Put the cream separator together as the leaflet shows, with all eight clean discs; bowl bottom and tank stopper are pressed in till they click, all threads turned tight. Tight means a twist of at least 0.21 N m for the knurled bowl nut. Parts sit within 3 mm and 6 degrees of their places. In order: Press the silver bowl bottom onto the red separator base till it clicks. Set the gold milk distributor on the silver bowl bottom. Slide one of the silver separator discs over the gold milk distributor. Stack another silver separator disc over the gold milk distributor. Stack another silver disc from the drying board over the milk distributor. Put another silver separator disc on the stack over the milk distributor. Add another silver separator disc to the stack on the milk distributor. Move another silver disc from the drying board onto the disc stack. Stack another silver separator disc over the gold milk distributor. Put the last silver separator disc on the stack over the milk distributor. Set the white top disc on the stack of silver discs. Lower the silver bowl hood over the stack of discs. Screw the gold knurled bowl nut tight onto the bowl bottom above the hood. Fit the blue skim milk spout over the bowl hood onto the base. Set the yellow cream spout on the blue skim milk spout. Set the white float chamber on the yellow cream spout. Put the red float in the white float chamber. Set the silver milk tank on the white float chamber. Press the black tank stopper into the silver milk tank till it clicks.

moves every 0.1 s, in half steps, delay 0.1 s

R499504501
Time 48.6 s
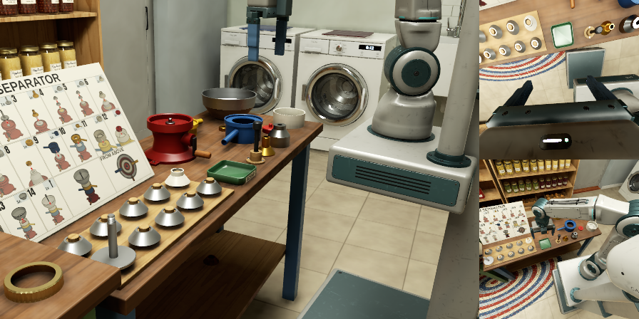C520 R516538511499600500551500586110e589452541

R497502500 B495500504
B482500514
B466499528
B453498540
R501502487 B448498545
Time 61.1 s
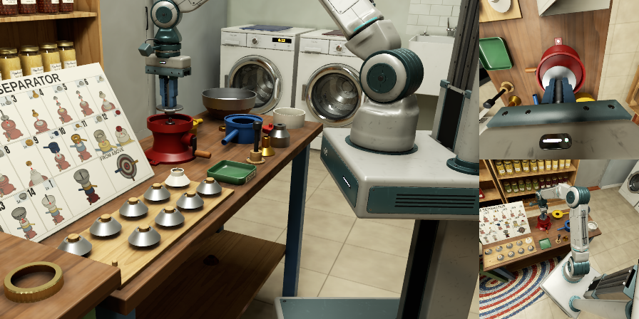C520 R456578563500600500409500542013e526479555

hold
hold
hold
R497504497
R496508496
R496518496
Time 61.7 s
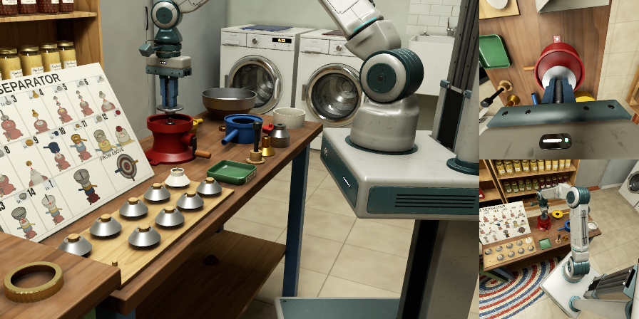C520 R455579563500600500409500542013e526479555

R496526499
R497528500
R497522500
R497514500
hold
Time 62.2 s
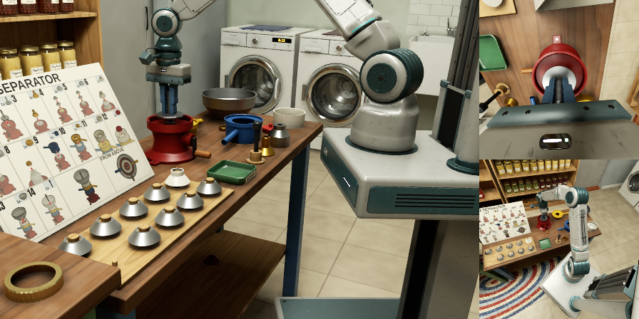C520 R455584563500600500409500542013e524481556

hold
R497502500
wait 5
R497512500
R497522500
R497530500
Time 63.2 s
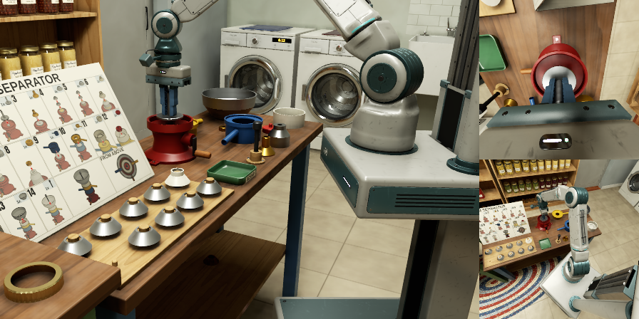C520 R455584563499600500409499542013e524481556

R497538500
hold
R499536501
R497524500
R497512500
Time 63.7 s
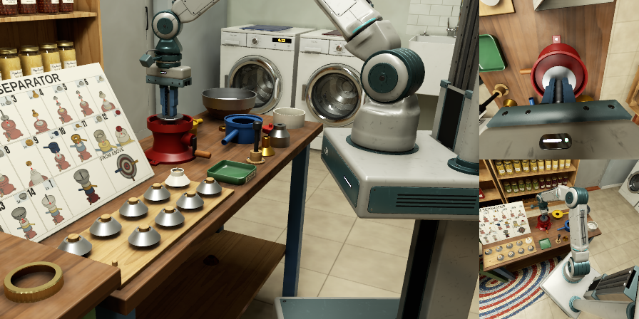C520 R455584563499600500409499542013e524481556

R497504500
R497498500
hold
hold
R497502500500500500500
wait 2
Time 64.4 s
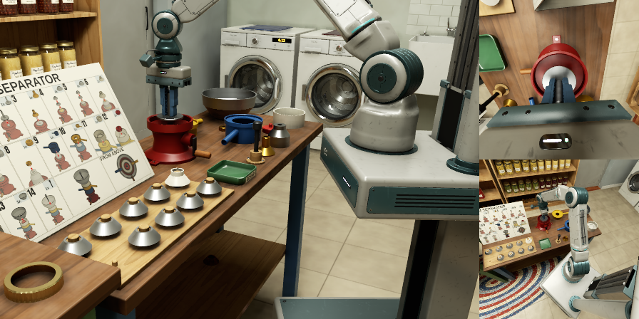C520 R455584563499600500409499542013e524481556

hold
R497504500500500500527
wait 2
R497502500
hold
R497484500
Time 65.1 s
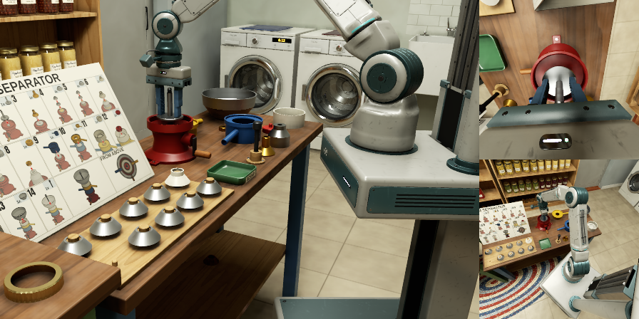C520 R455584563499600500409499542040e524481556

R497460500499500499500
R497430500
R497414500
R519406503
R549412508
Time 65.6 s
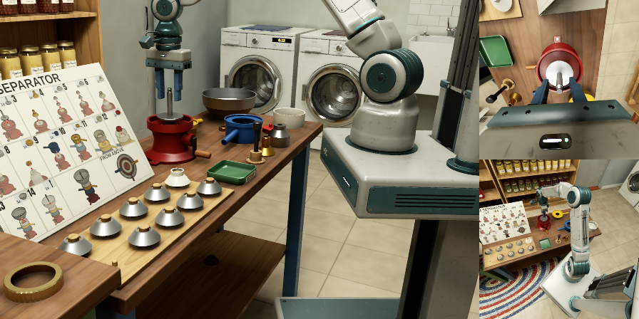C520 R456569563499600500409499542040e531474553

R580462515
R600524516
R610566520
R613574520
R613576517
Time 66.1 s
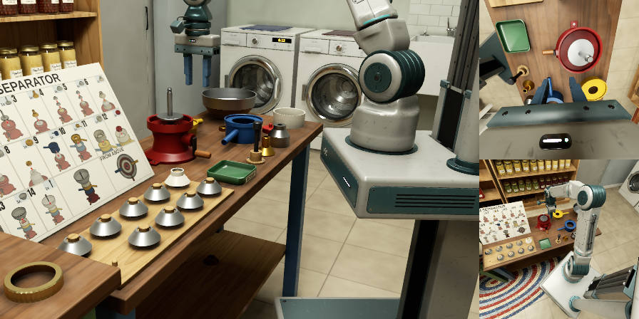C520 R480568567500600500409500542040e548464550

R612576519
R610576520
R609574519
R597568517
R582560513
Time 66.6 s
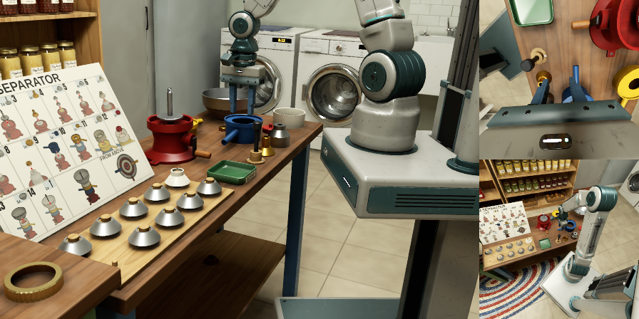C520 R510588572500600500409500542040e555462552

R559550509
R537540506
R519526503
hold
hold
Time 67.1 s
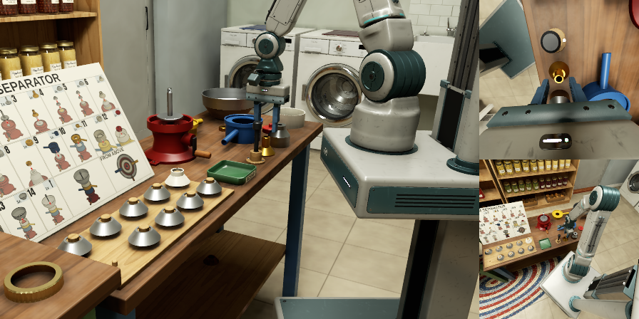C520 R522597573500600500409500542040e555463555

hold
hold
hold
R496518502500500500508
R496534502
R496546502
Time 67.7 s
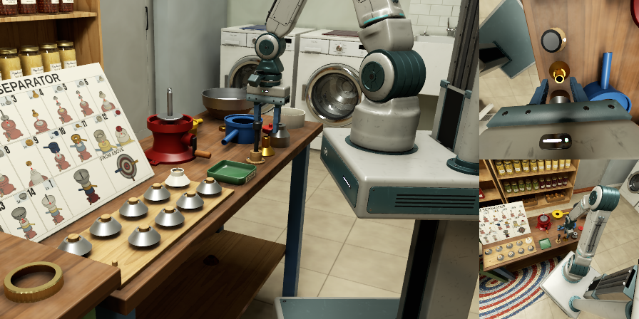C520 R521599574500600500409500542048e553465557

R497546500
R499536501
R499524501
R497512500
hold
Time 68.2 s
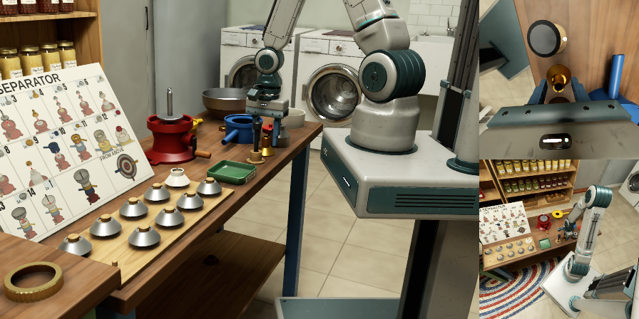C520 R521607574500600500409500542048e547469561

hold
hold
R499504499500500500460
R499504499500500500460
R497504500500500500470
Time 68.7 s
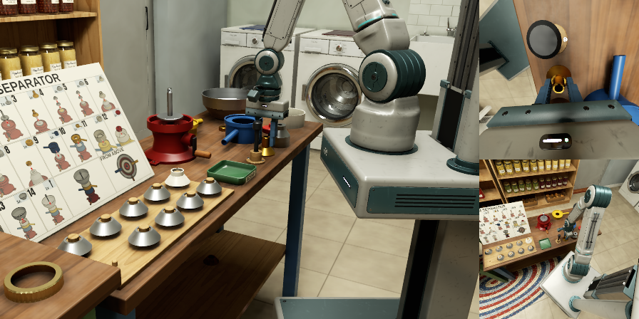C520 R521607574499600500409500542022e547469561

hold
R494492500
R490472499
R474452496
R451438492
R426430488
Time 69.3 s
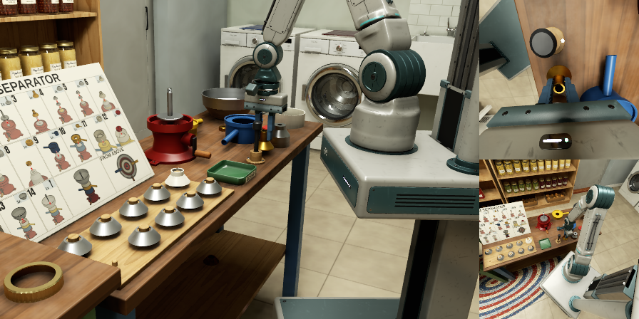C520 R518600573500600500409499542022e552465556

R404422485
R393420483
R390420483
R391420484e507492480
R390420483
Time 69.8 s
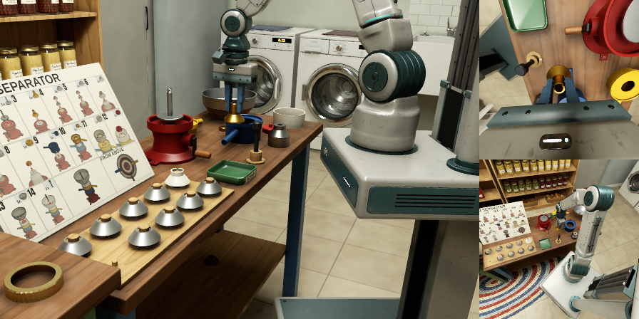C520 R493578569500600500409500542022e550463550

R391420484
R390420483
R394434484
R403456486
R420480488
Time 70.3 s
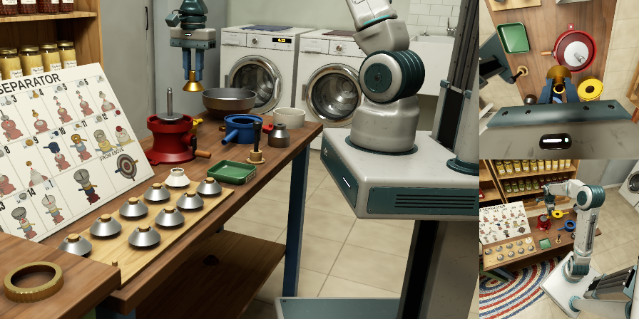C520 R466558565500600500409500541022e539469551

R439500491
R461508495
R480506498500500500500
hold
R497502500
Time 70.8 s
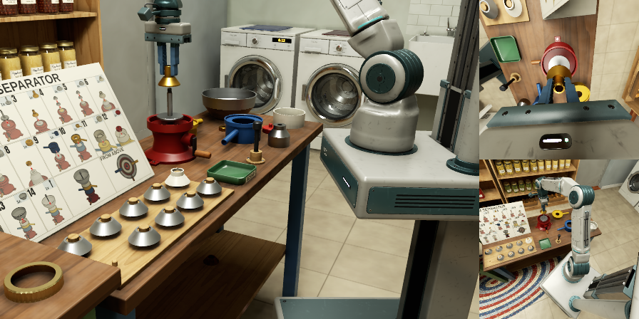C520 R455557563500600500409500542022e532473551

hold
R497512500
R497528500
R497550500
R497566500
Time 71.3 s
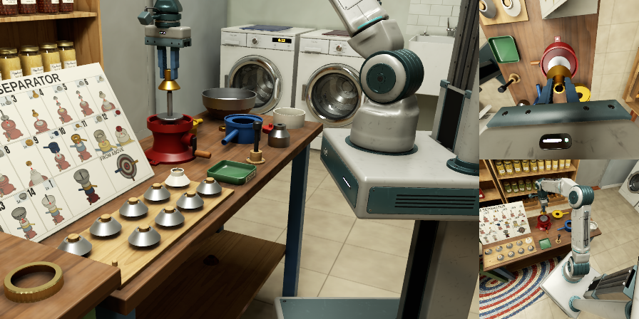C520 R455563563500600500409500542022e531474552

R497574500
R497572500
R497558500
R497538500
R496520502
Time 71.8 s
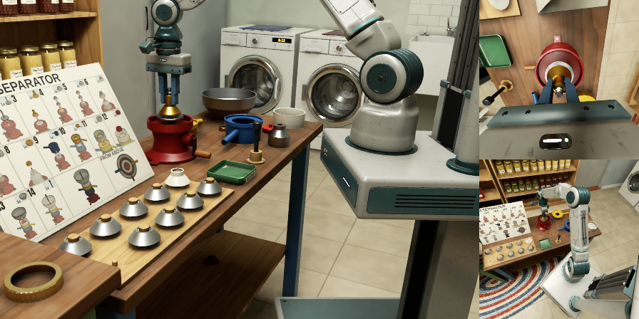C520 R456578563500600500409500542022e526479555

hold
hold
R497504500
hold
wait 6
R497504500500500500540
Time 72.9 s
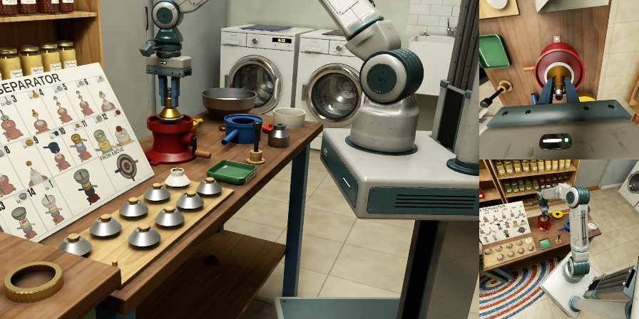C520 R456578563499600500409500542022e526479555

R497504500500500500540
R497502500500500500537
hold
R496498499
R495484493
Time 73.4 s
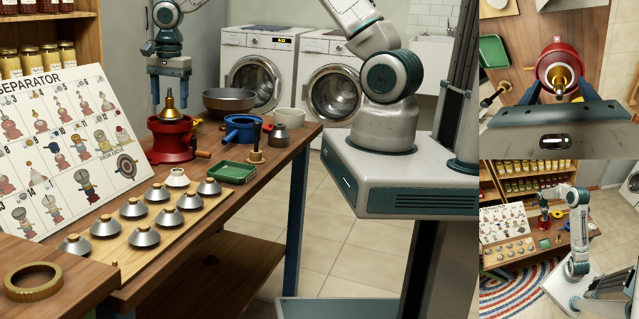C520 R456578563499600500409499542074e526479555

R492470479501500499500
R487468448
R479476415
R475486387
R475494371
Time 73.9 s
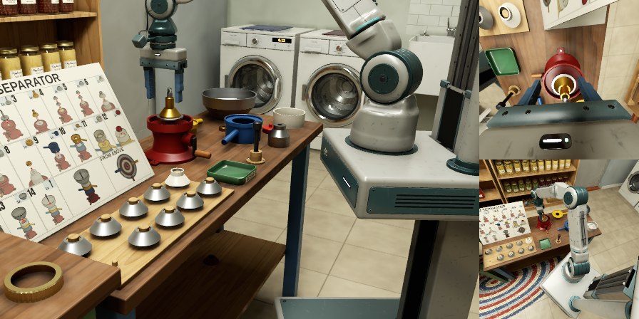C520 R453571547500600500409500542074e525475546

R473500364
R473508364
R473520367
R472530369
R472536369
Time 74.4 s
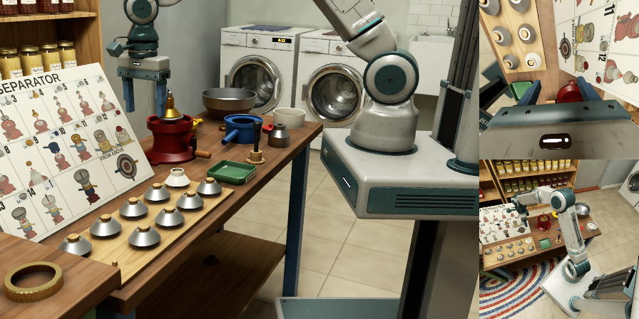C520 R447574512500600500409500542074e517478532

R472538369
R473538370
R473536370
R475536368e481522437
R475538368e482528433
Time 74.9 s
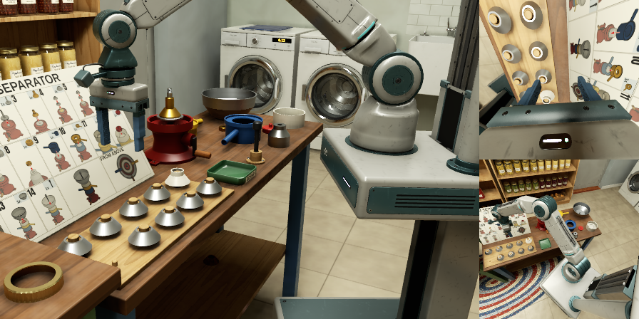C520 R441583478500600500409500542074e505489514

R475538368e484532427
R473538367501500501500e487538421
R473538367
R473540370
R475548377
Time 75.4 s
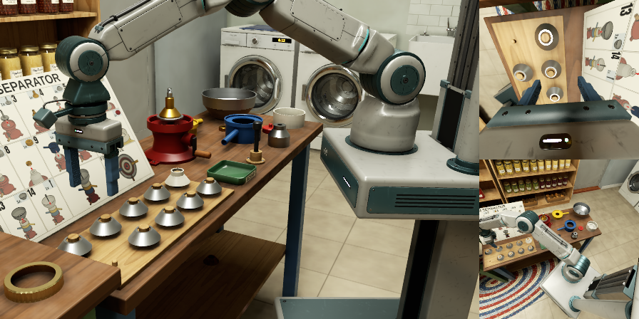C520 R435592444501600501409500542074e498509492

R476556391
R480570432
R487572470
R490558494
R491538498
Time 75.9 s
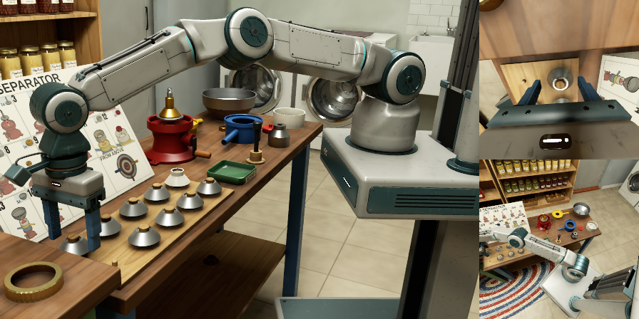C520 R432608429501600500409500542074e496529478

R493520496499500501500
hold
hold
hold
R490500499
R490498499
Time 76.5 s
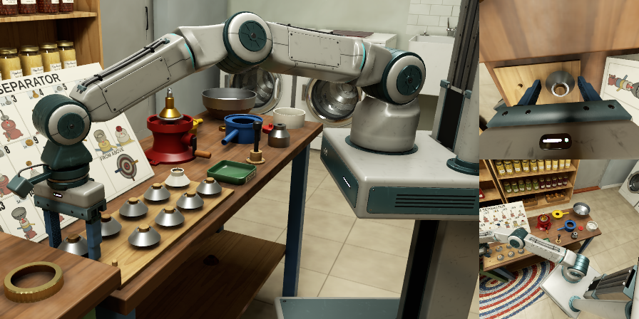C520 R432610429500600500409500542074e496529479

hold
hold
hold
R493504499500500500481
hold
hold
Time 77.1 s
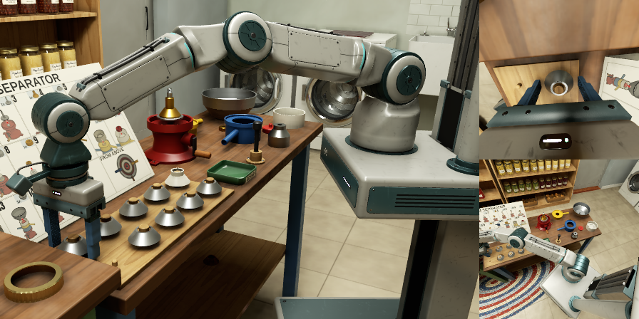C520 R432609430500600500409500542058e496529479

R493502496500500500496
R494492495
R494472495
R494446500
R493424507
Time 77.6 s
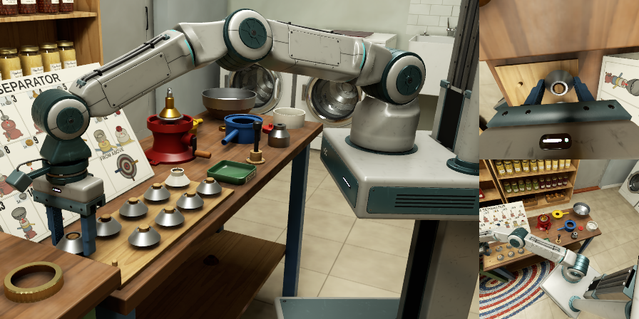C520 R432605429499600500409500542057e496525480

R501422535
R509438577
R513456613500500497500
R516466627
R519472626
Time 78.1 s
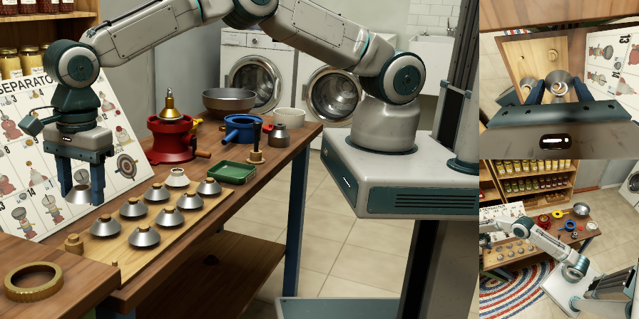C520 R435588447500600500409500542057e499503496

R519472626e546402596
R519474626
R518474625
R519472626
R518472628
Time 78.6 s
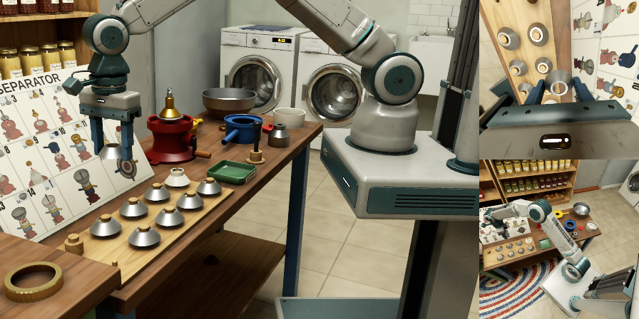C520 R441581481500600500409500542057e508486518

R518472628
R518472625499500499500
R518472625
R519472626
R519474626
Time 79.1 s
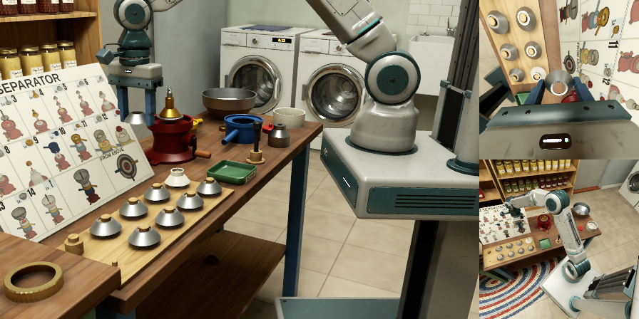C520 R446574511500600499409500542057e517479532

R519474626
R519474629
R519472629
R517478619
R513488603
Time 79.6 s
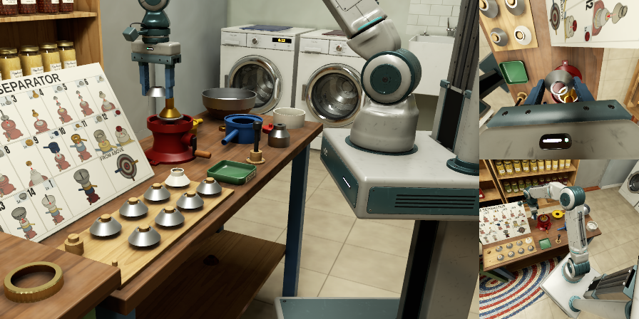C520 R453565547500600500409500542057e528474546

R512498580
R508508558e535486523
R502510534
R497508516
hold
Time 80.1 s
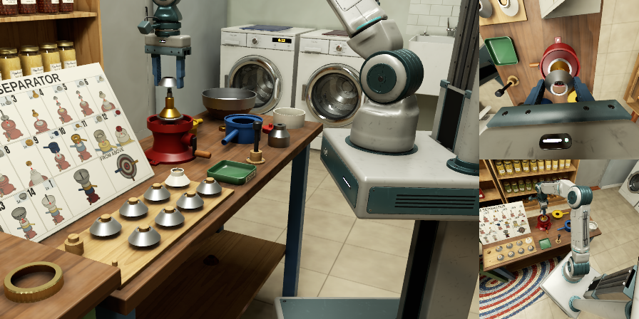C520 R456565563500600500409500542057e530475552

hold
R497518500
R497536500
R497556500
R497564500
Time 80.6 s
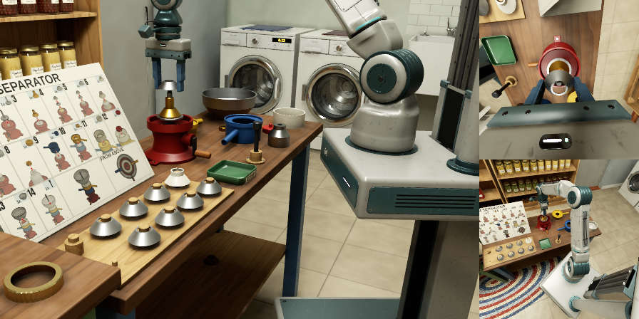C520 R455570563500600500409500542057e528476553

R499568499
R497560500
R497544500
R497526500
R497512500
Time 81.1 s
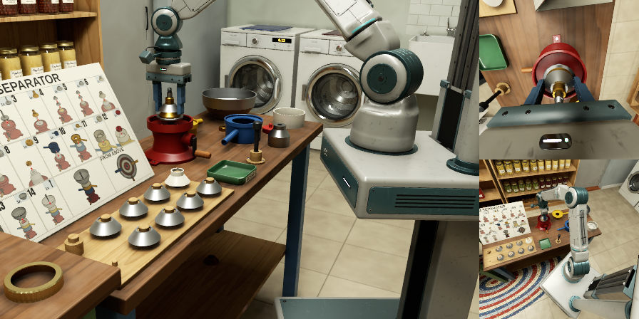C520 R455584563500600500409500542057e524481555

hold
hold
R497504500
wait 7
R497504500500500500517
hold
hold
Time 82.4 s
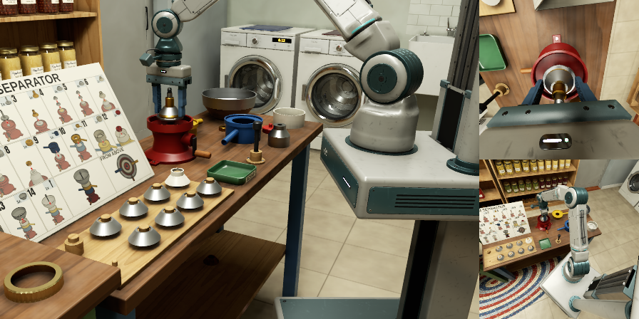C520 R456584563500600500409500542075e524481555

hold
R496498499
R495482493
R495466482
R490462454
R484466422
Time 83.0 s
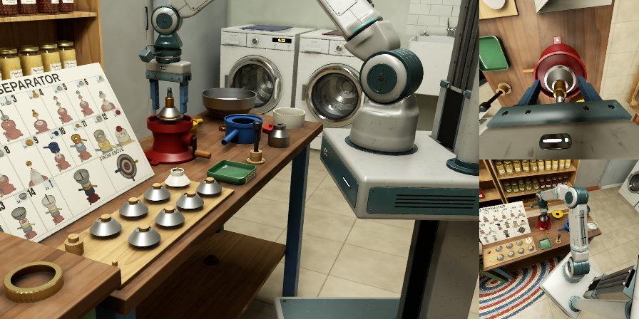C520 R455579561499600500409499542075e526478552

R481474392
R480478378
R481486371
R479496370
R479514370
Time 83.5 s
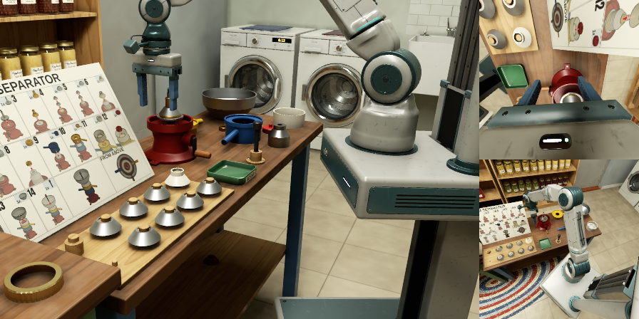C520 R451573531500600500409500542075e522475538

R479530372
R478540374
R478542374
R481540374
R481540374500500500500
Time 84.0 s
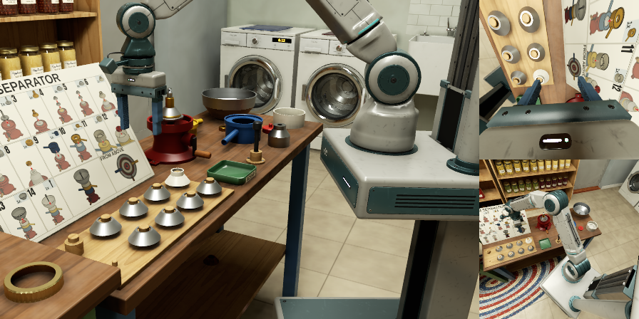C520 R447580498500600500409500542075e512482523

R481540374
R479542372e483522437
R479540372e485526436
R479542375e486530431
R483550383e490534430
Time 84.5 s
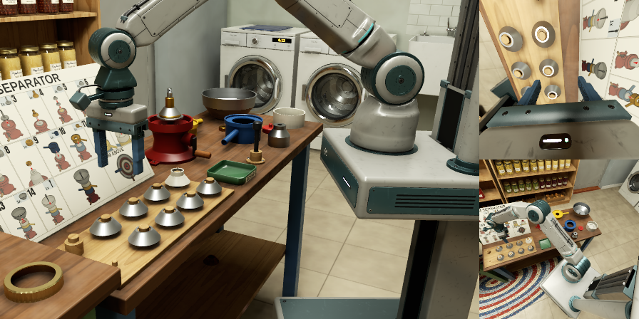C520 R442590465500600500409500542075e502496504

R484562400e492536437
R489572440501500501500e493528459
R493574475
R496558496
R496538499
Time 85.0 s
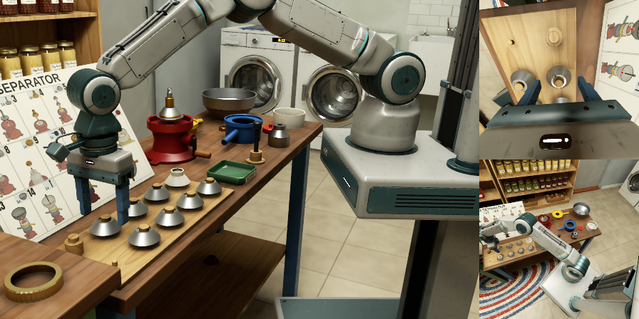C520 R440606448500600501409500542075e497509494

R496518499
R497510500
hold
hold
R496502499500500500480
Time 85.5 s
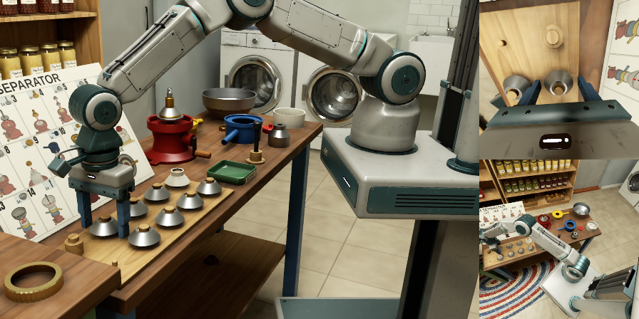C520 R440609448500600500409500542075e496510494

hold
hold
hold
R497498497
R497482497500500500496
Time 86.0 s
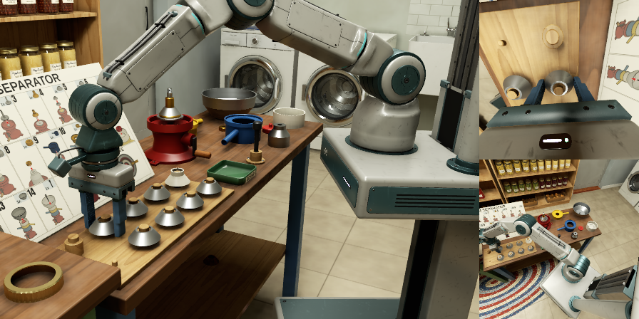C520 R440609448500600500409500542057e497510494

R496460499
R496434504
R497420519499500499500
R504428556
R507444594
